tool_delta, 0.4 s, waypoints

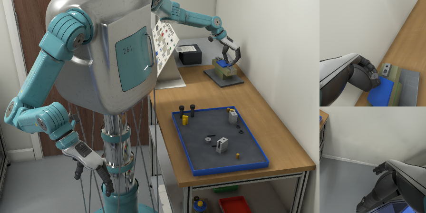R -196 795 893, 0 100 0, 86 0 -51, 96, tips 15 -12 123, 21 106 124, 4 106 125. L 362 932 1984, -1 100 0, -98 0 21, 16, tips 17 -32 123, 23 -64 125, 5 -62 124. Base. Camera 1888, 0 52 85, 100 1 0

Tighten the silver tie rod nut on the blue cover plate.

R500500500 L500499500500500520486t499475489i498514495m500511495 B500500500
